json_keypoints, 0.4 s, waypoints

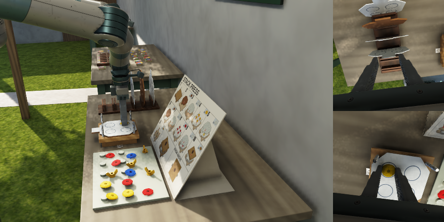R 519 97 59, 0 0 -100, 0 -100 0, 32. L 539 397 227, 9 0 -100, 0 -100 0, 52. Base. Camera 451 -1146 596, 19 91 -37, 98 -21 -2
{"right": {"points": [519.4, 97.3, 179.1, 519.4, 123.5, 59.1, 519.4, 71.0, 59.1]}, "left": {"points": [528.9, 397.2, 346.7, 539.3, 360.9, 227.2, 539.3, 432.9, 227.0]}, "base": [0.0, 0.0, 0.000]}

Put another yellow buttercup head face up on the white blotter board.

{"right": {"points": [519.8, 97.2, 184.8, 520.2, 127.5, 64.9, 520.2, 68.0, 64.7]}, "left": {"points": [529.1, 397.5, 346.5, 539.4, 361.1, 227.1, 539.4, 433.1, 226.9]}}
